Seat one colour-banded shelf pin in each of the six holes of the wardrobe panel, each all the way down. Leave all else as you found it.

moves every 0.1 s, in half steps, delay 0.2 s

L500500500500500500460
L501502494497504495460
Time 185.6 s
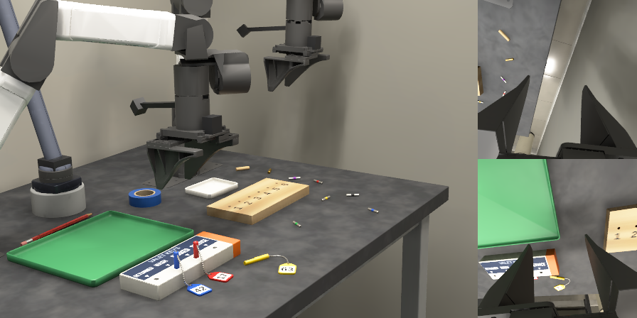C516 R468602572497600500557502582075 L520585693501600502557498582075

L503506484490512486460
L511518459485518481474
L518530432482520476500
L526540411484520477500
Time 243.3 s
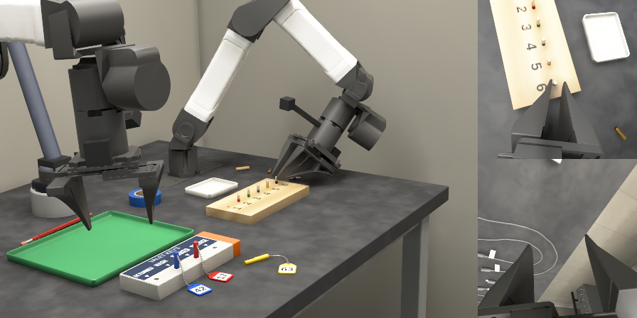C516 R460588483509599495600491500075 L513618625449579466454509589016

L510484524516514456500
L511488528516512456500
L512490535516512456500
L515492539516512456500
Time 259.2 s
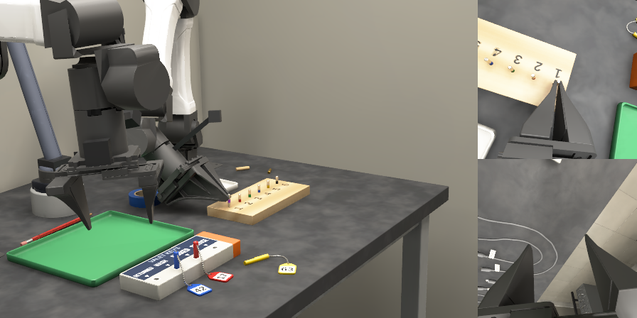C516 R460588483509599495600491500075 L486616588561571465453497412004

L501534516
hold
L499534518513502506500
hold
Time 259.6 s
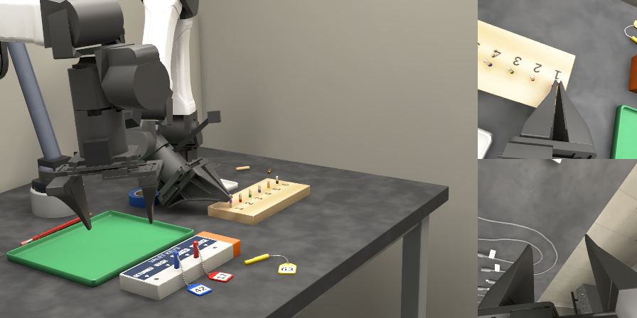C516 R460588483509599495600491500075 L487616587563569464453496412004

hold
L481490513504492509500
L468456508496482513500
L464460506493474515500
L471486503493474515500
L489512504501480508500
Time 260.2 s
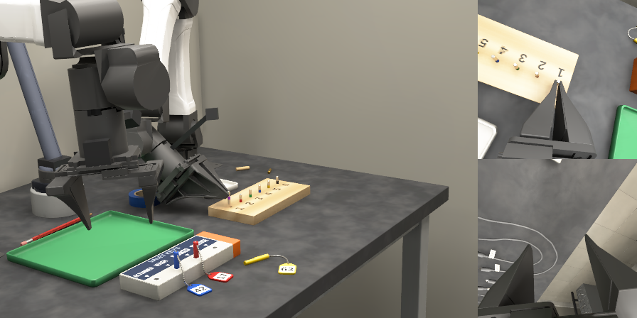C516 R460588483509599495600491500075 L485613589564570468458496409004

L504522503506486501500
L507518497506492499500
L507512495506494499500
L507504497
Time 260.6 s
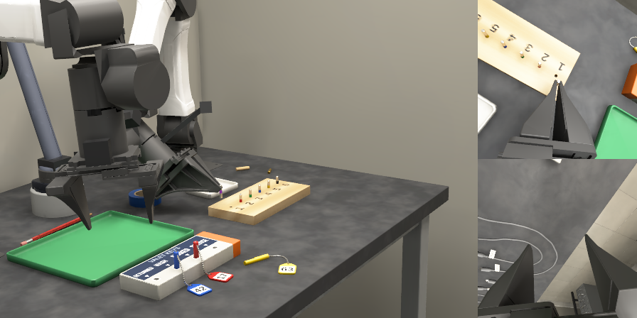C516 R460588483509599495600491500075 L483612590564573474471492405004

L505502497
L502502498
hold
hold
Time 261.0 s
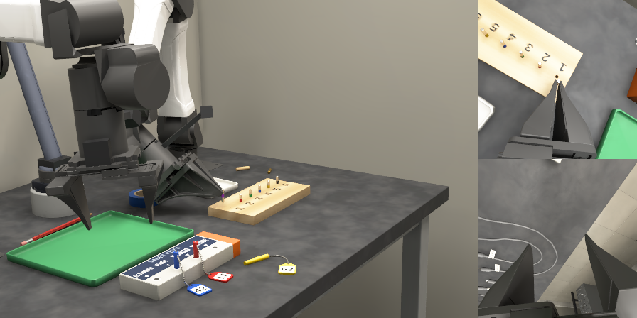C516 R460588483509599495600491500075 L484614590565573478473495404004

L509506496502494500500
L518510493504490501500
L518510491504488501500
L512508492502492500500
L505508495502494500500
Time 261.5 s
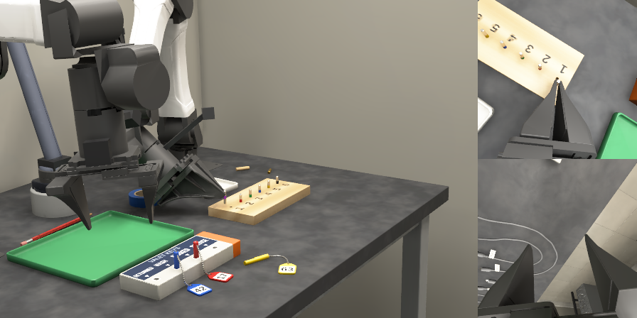C516 R460588483509599495600491500075 L485615589566573481475497403004

L505508497502496500500
L503506496
L502508498502498500500
L502514500504498501500
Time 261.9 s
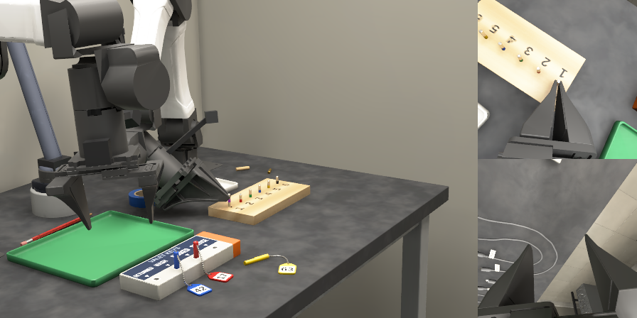C516 R460588483509599495600491500075 L487617589567573484478499402004

L502518502506498503500
L502518502503500505500
L500516502499500506500
L501522506501500506500
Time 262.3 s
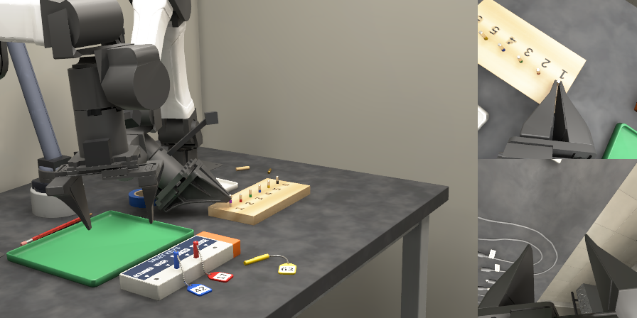C516 R460588483509599495600491500075 L487617589568572485478500402004

L501526508
L501524508505500505500
hold
hold
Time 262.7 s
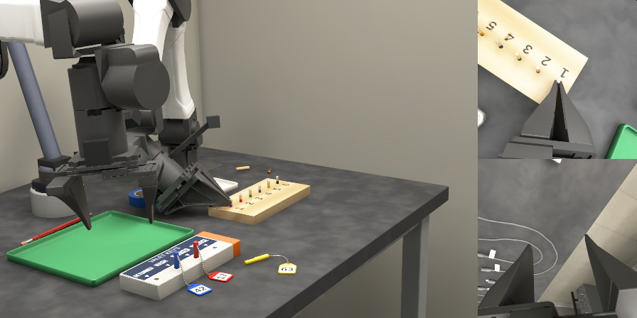C516 R460588483509599495600491500075 L487619588566573484478498402004

L502518509506498503512
L503510507
L500490500503500507500
L498466491500502512500
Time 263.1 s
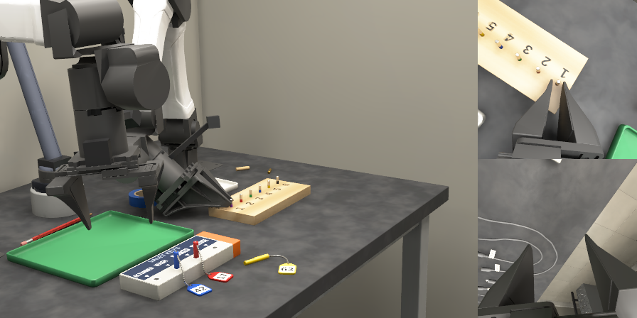C516 R460588483509599495600491500075 L488619589567572484479498402016

L490442486499502526500
L488428486499502536524
L485424491500502543500
L486430499504502543500
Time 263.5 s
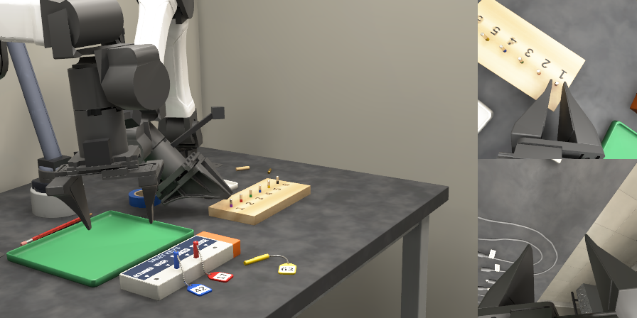C516 R460588483509599495600491500075 L487613588560579485478498402027

L487438504507504542500
L489446504507504542500
L491456504503502537500
L493466503502502531500
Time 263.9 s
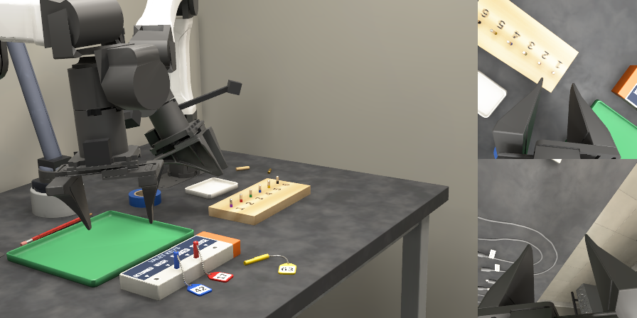C516 R460588483509599495600491500075 L485601587537592487477495403040

L496478501
hold
L498488498497500504500
L500490498
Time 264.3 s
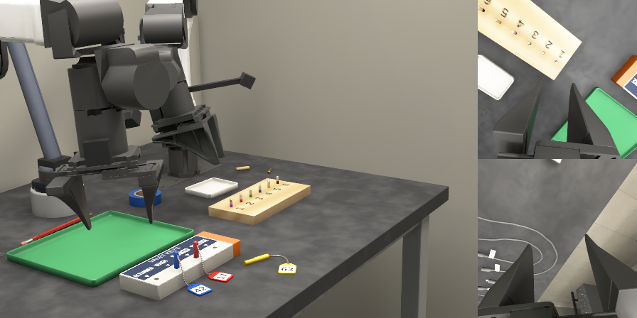C516 R460588483509599495600491500075 L484597588521597489477494403040

L500490498498500502500
hold
hold
hold
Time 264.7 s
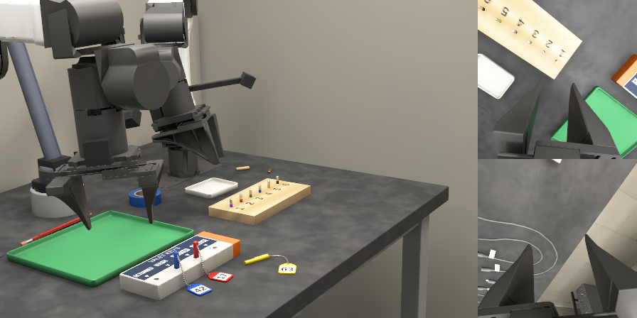C516 R460588483509599495600491500075 L484597588521597489477494403040

hold
hold
hold
hold
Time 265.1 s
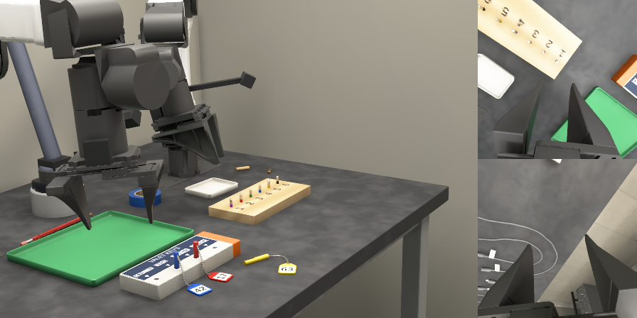C516 R460588483509599495600491500075 L484597588521597489477494403040

hold
hold
hold
hold
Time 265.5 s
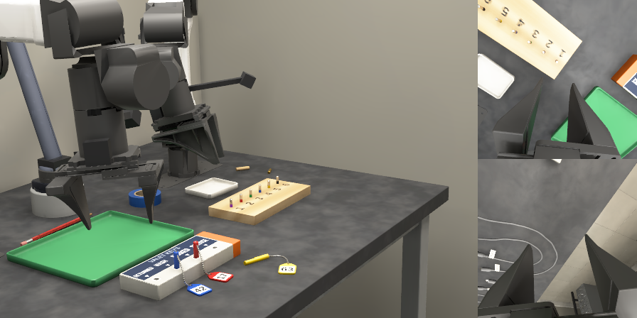C516 R460588483509599495600491500075 L484597588521597489477494403040

done
